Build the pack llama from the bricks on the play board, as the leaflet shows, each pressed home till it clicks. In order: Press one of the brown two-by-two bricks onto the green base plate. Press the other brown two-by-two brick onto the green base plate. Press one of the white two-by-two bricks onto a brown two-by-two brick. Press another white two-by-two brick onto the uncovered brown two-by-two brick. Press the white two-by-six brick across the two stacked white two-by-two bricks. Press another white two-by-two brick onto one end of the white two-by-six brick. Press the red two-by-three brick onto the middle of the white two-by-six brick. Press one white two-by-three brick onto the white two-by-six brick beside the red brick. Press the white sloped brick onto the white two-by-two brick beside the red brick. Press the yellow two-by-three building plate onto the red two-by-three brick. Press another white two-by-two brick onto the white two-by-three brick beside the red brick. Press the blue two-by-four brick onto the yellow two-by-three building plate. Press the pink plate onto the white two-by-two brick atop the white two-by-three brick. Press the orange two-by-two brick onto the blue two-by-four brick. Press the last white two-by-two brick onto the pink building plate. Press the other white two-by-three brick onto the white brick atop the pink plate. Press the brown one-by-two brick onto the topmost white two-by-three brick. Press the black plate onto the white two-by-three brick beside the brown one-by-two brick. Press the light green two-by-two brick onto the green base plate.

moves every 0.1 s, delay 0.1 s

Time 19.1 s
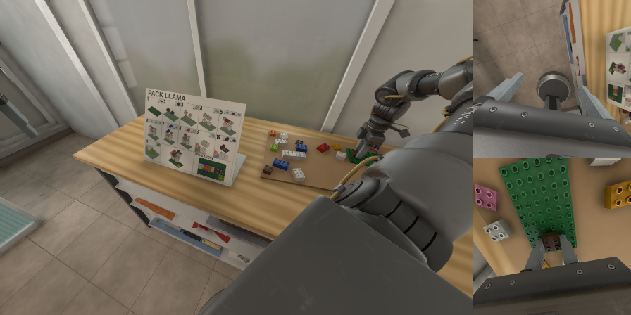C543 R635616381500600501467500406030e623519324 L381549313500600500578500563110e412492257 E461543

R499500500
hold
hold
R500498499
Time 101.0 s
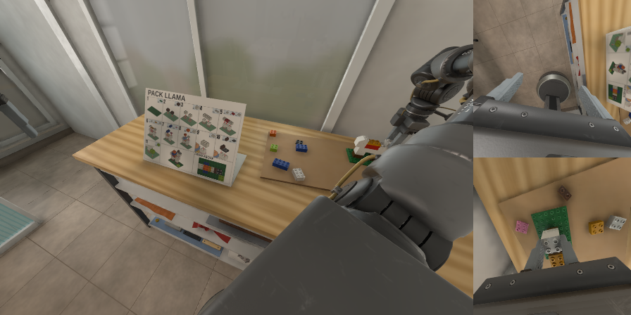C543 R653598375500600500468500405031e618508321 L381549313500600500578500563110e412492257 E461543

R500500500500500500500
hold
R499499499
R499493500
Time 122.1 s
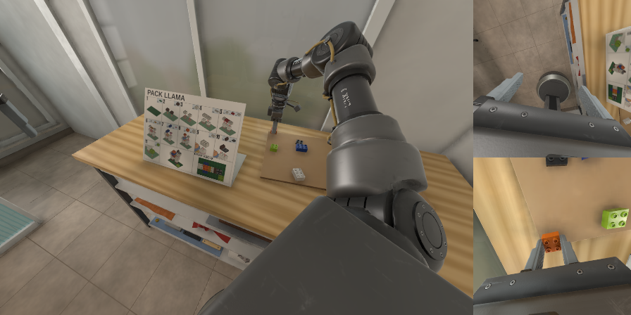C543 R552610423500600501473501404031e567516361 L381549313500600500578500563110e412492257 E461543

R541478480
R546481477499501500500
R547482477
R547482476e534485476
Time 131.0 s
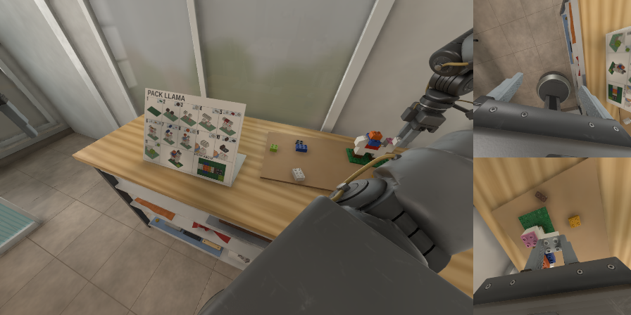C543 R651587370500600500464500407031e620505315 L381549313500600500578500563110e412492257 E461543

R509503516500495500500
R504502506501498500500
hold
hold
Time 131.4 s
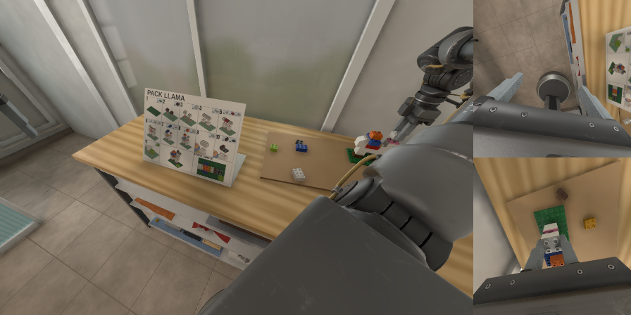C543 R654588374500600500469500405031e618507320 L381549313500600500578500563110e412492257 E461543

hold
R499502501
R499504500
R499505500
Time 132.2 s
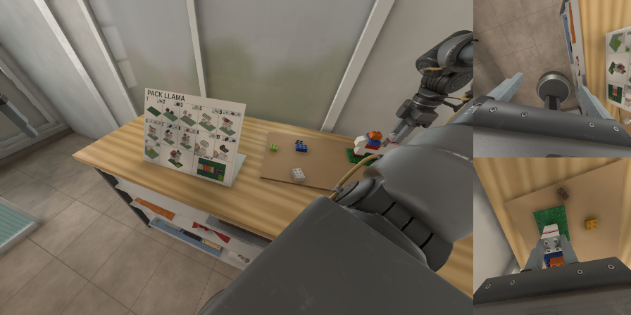C543 R653591375500600500468500405031e619508320 L381549313500600500578500563110e412492257 E461543

R499509500
hold
R499507500
hold
hold
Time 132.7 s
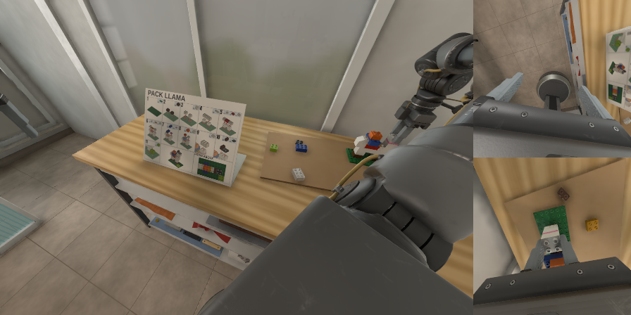C543 R654591375501600501468501405031e620509320 L381550313500600500578500563110e412492257 E461543

R500503500
R499501500499500501514
R499500500
R500500500500500500500
hold
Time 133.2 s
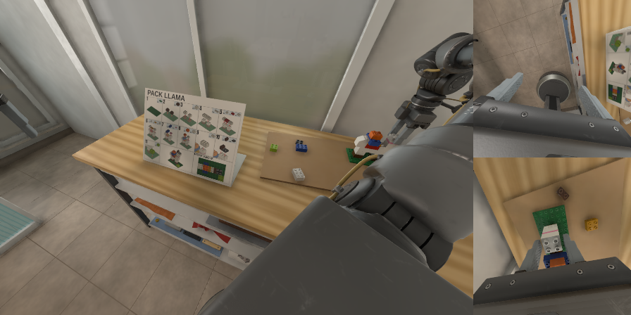C543 R653592374500600500468500405045e619508320 L381549313500600500578500563110e412492257 E461543

R500497500
R500492500
R499487500
R494480499500502500500
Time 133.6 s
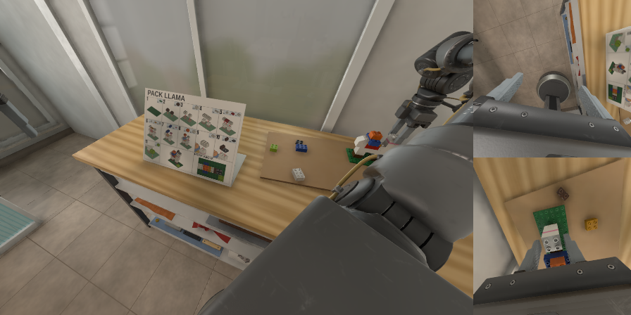C543 R653589375500600500468500405045e618507320 L381549313500600500578500563110e412492257 E461543

R487477496500505500500
R473483493500510500500
R459492491500514500500
R452497489500517500500
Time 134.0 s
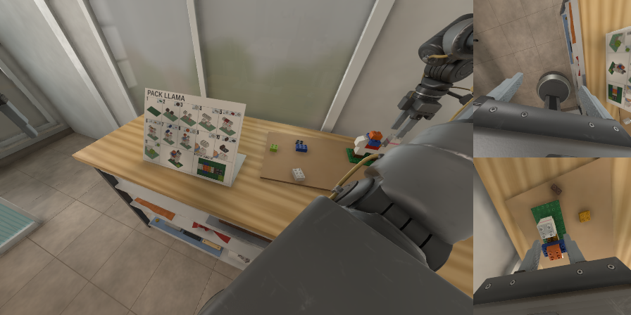C543 R645582373500600500458500409045e618501314 L381549313500600500578500563110e412492257 E461543

R450499488500518500500e508496478
R449503489500518501500e503495484
R449507489500519501500e501495489
R450513489500519501500e504502495
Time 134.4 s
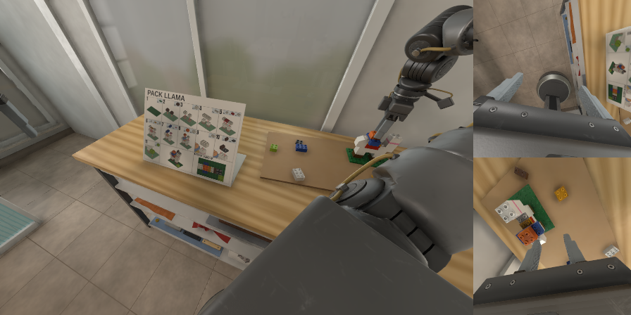C543 R623582368501600501436501423045e620499306 L381549313500600500578500563110e412492257 E461543

R450518489500518501500
R451521489499517501500
R451522490499517501500
R451522490500518501500
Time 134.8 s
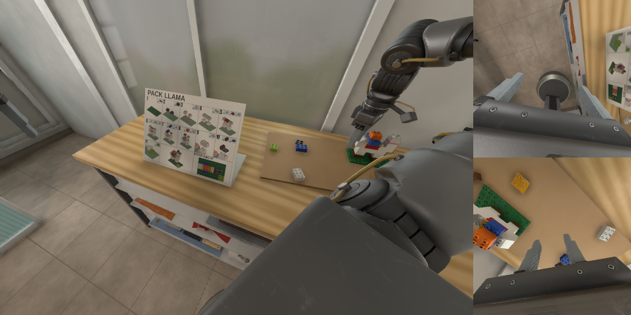C543 R601590364501600500417501444045e622504309 L381549313500600500578500563110e412492257 E461543

R451521489500518501500
R451521489500518501500
R452521490500517501500
R452521490500517501500e484508533
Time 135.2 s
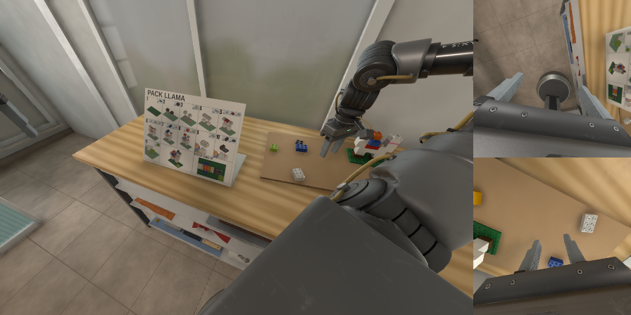C543 R580599359501600501405501467045e621511320 L381549313500600500578500563110e412492257 E461543

R455520490499517501500e477500533
R464516491499514501500e479500527
R476510494500509501500e485505519
R488505497
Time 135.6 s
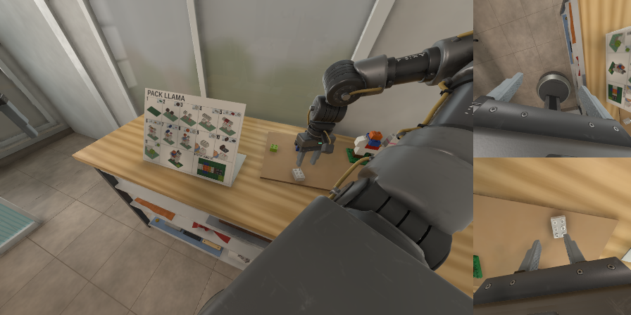C543 R564607355500600500401500489045e613511331 L381550313500600500578500563110e412492257 E461543

hold
R500500500500500500500
hold
hold
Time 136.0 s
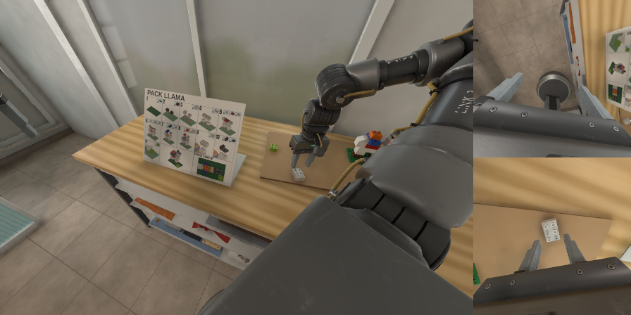C543 R561607355500600500400500491045e612512333 L381549313500600500578500563110e412492257 E461543

R500507500
R500516500
R500522500
R500523501
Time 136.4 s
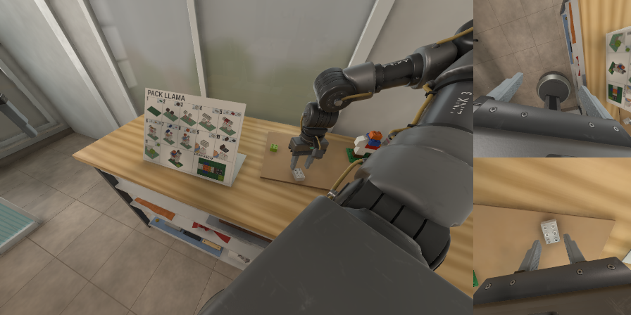C543 R561612355500600500400500491045e612516336 L381549313500600500578500563110e412492257 E461543

R500517500
R500508500
R500502500
hold
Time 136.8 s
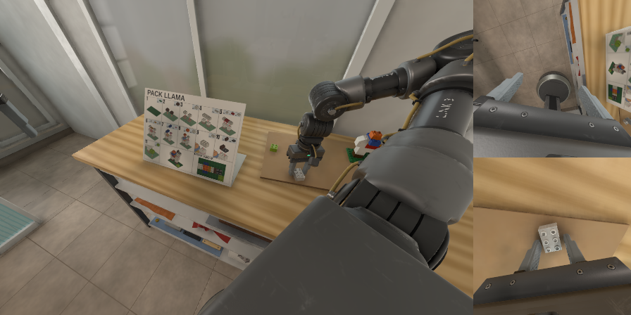C543 R561618355500600500400500491045e612520338 L381549313500600500578500563110e412492257 E461543

R500500500500500500460
R500500500500500500460
R500500499500500500460
R500500499500500500460
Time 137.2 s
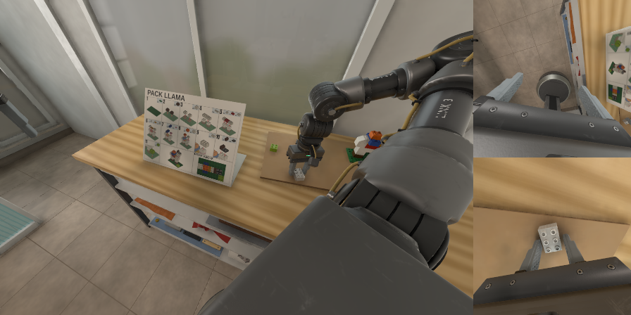C543 R561618355500600500400500491031e612520338 L381549313500600500578500563110e412492257 E461543

R500500500500500500469
hold
R500499500
R500493500
R501486500
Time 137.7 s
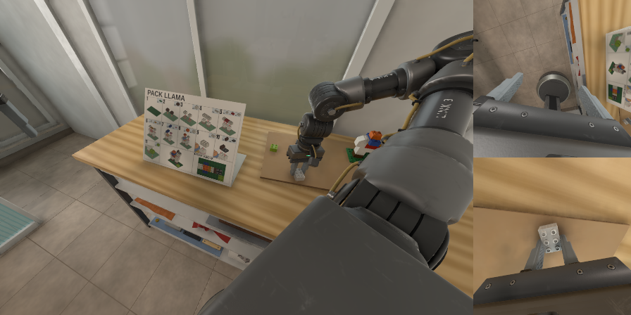C543 R561617355500600500400500491031e612519337 L381549313500600500578500563110e412492257 E461543

R507477501500498500500
R516472503500494500500
R529473506500489500500
R541476508500485500500
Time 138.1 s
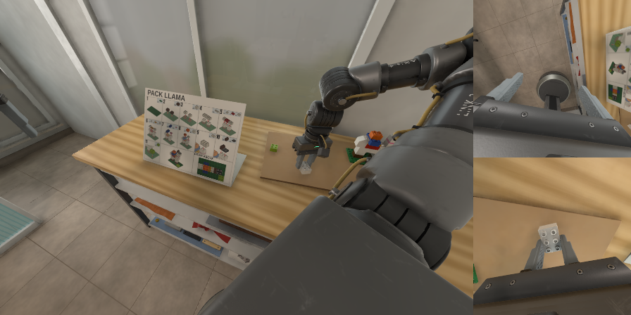C543 R569606357500600500402500482031e617512327 L381549313500600500578500563110e412492257 E461543

R547477510500483500500
R549477510500483499500
R549477510500482499500
R548477511500482499500
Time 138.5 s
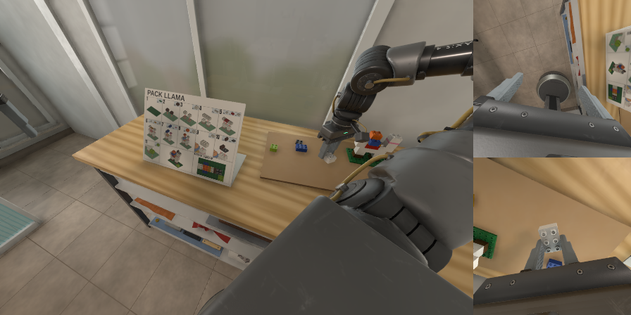C543 R589596361499600500410499457031e621505312 L381549313500600500578500563110e412492257 E461543

R549478511500482499500
R549478511500482499500
R549478511500482499500e492484491
R549479510500482499500e490485497
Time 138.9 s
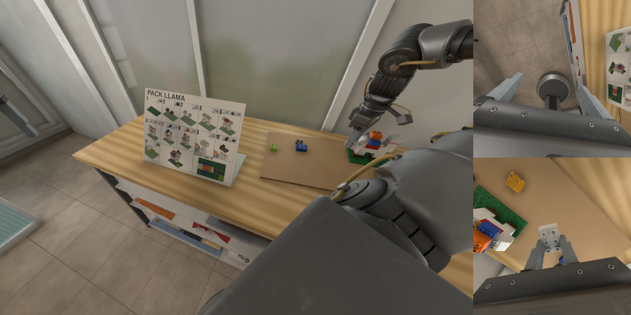C543 R611587366500600500424499435031e620499306 L381549313500600500578500563110e412492257 E461543

R548484510501482499500e491490503
R549490511501481499500e491495509
R551496512500481500500e492500516
R552500512500481500500
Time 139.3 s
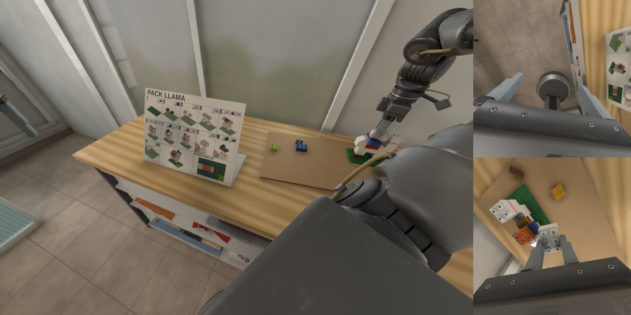C543 R635582371499600500448499415031e616496310 L381549313500600500578500563110e412492257 E461543

R549502511500482499500
R545502510500483499500
R532503507500488499500
R518504504500493499500
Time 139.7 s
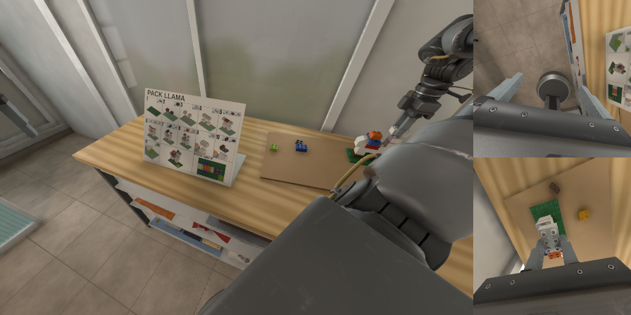C543 R651582374500600500466500406031e614501320 L381549313500600500578500563110e412492257 E461543

R507503501
R501501500501499500500
hold
R499499499500500500500
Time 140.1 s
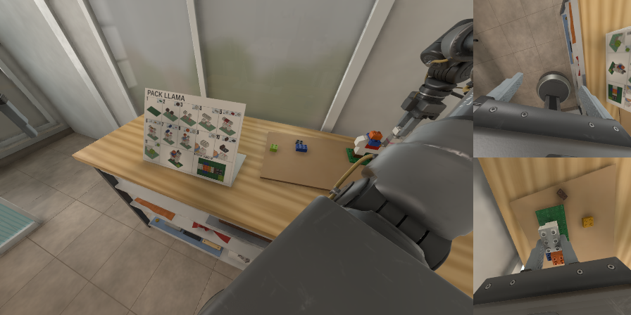C543 R653583375500600501469501405031e614502321 L381549313500600500578500563110e412492257 E461543

R500500500
R499502500
R499505500
R499505499
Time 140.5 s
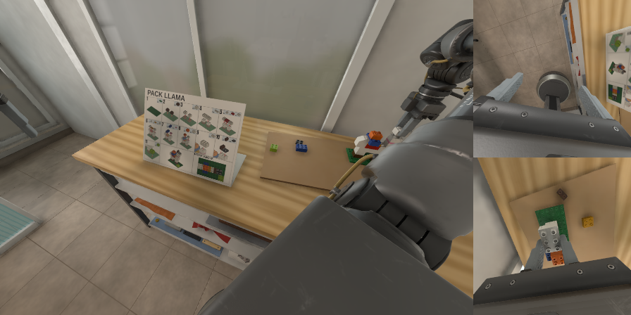C543 R653584375500600500468500405031e614502321 L381549313500600500578500563110e412492257 E461543

R500505499
R500505500
R500505500
R500507500
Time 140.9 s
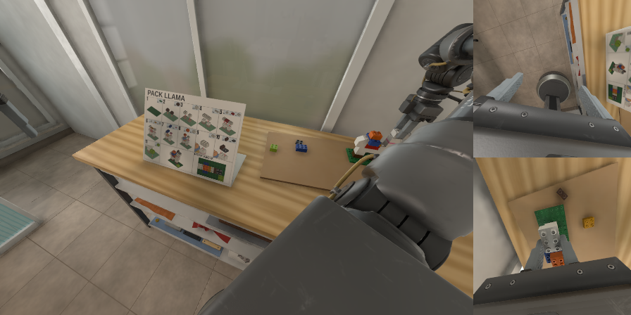C543 R653586375501600501468501405031e615503321 L381549313500600500578500563110e412492257 E461543

R500509500
R500509500
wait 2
R500504500
R500501500499500501514
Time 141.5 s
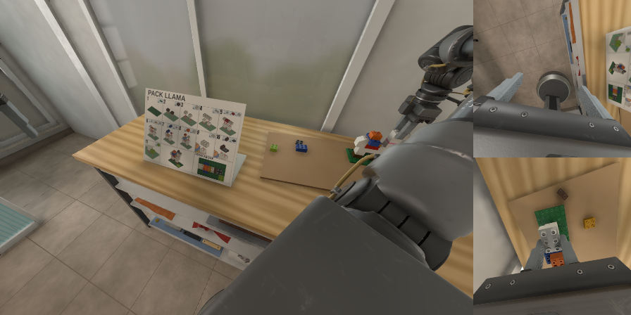C543 R654586375501600501468501405031e616503321 L381550313500600500578500563110e412492257 E461543

hold
R499500500500500500500
hold
R500497499
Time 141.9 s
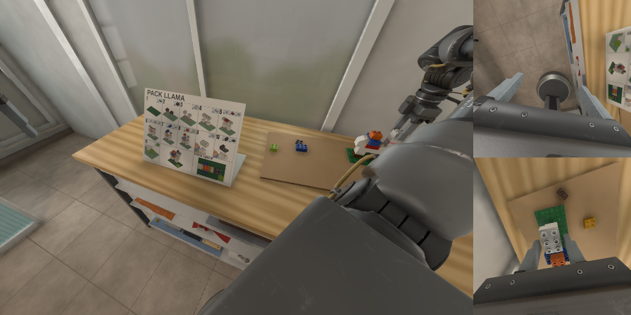C543 R653587374500600500469500405045e615503320 L381549313500600500578500563110e412492257 E461543

R500493500
R500487500
R501480499500501500500
R502477497500504501500
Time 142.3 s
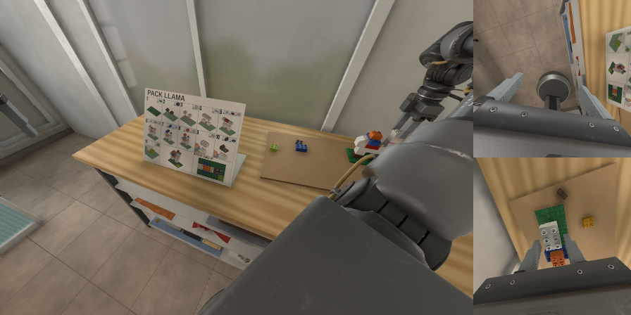C543 R653583374500600500468500405045e613501320 L381549313500600500578500563110e412492257 E461543

R504482494501509502500
R507491491501514503500
R509498489501516503500
R509500489501517503500
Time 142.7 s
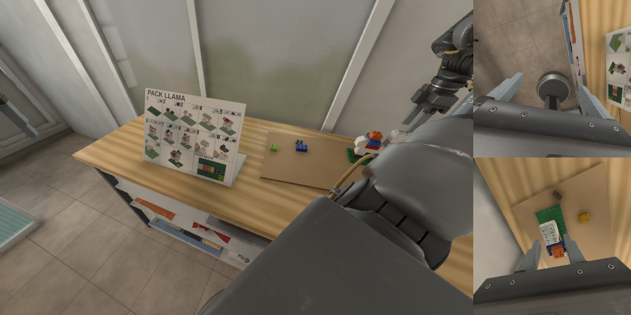C543 R656576372497600502454500411045e615500318 L381549313500600500578500563110e412492257 E461543

R508500489502518503500
R508500489502518503500
R509500488502517502500
R509502489502517502500
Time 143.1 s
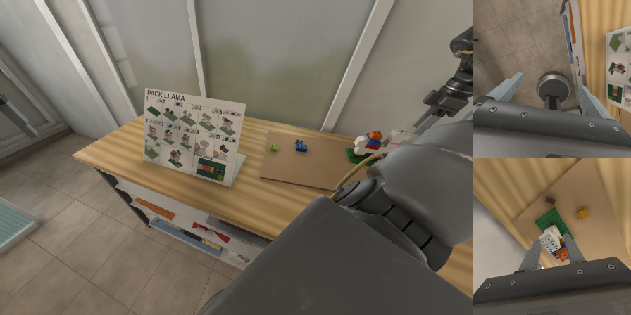C543 R659576367494600506432500427045e620503312 L381549313500600500578500563110e412492257 E461543

R509510489503517502500
R509520489503517502500
R509533490502516502500
R509544491502516502500
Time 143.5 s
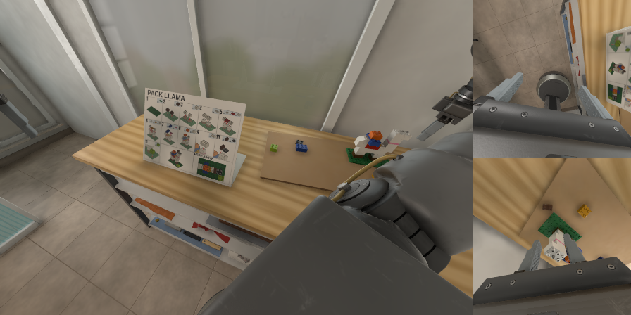C543 R663583362493599512415500447045e628510303 L381549313500600500578500563110e412492257 E461543

R508549492503515501500
R507547492503514501500
R506535493502511501500
R504522495501507500500
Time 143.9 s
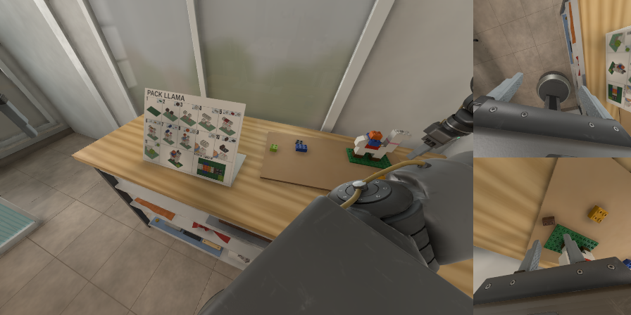C543 R666603359493598517406499466045e636523295 L381549313500600500578500563110e412492257 E461543

R501511497
R500503499500502500500
R500499499500501500500
hold
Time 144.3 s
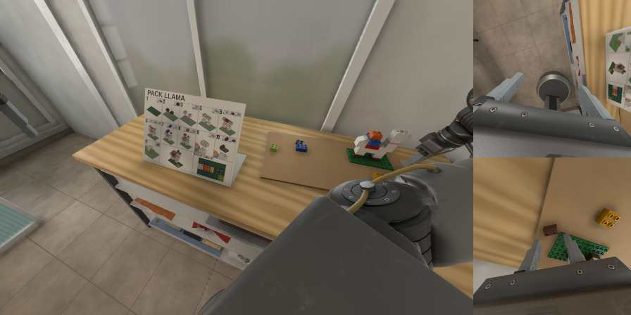C543 R667607358494598518404500472045e637525293 L381549313500600500578500563110e412492257 E461543

R500501500
R500507500
R501514500500499500500
R501520500
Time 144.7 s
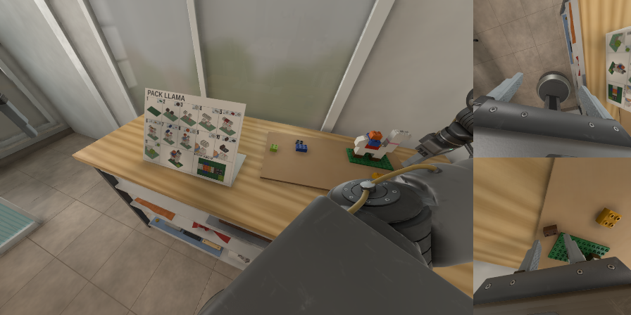C543 R668611358494598518404500471045e638527294 L381549313500600500578500563110e412492257 E461543

R500521499
R499515500
R500507500
R500502499
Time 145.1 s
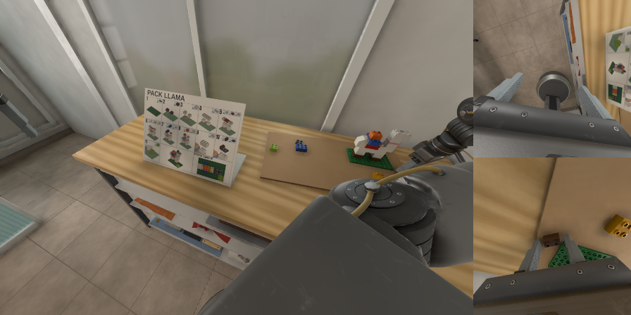C543 R668617358494598518404500471045e639531294 L381549313500600500578500563110e412492257 E461543

hold
R500500500
R500500500500500500460
R500500500500500500460
R500499500500500500460
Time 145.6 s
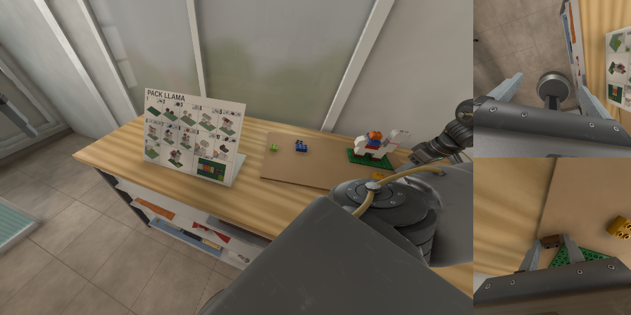C543 R668618358494598518404500471038e639531294 L381549313500600500578500563110e412492257 E461543

R500499500500500500462
hold
hold
R500499499
R500494499
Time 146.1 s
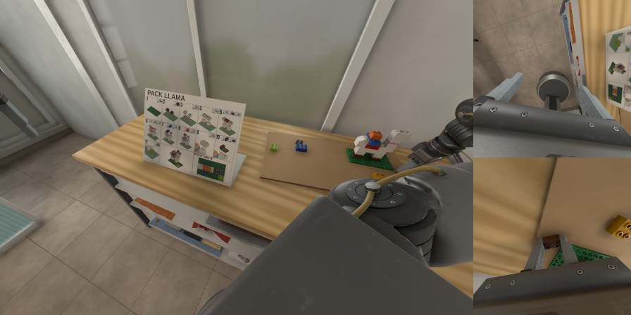C543 R668617358494598518404500471030e639531294 L381549313500600500578500563110e412492257 E461543

R500486500
R498474501500498500500
R496464503500495500500
R494456505500491500500
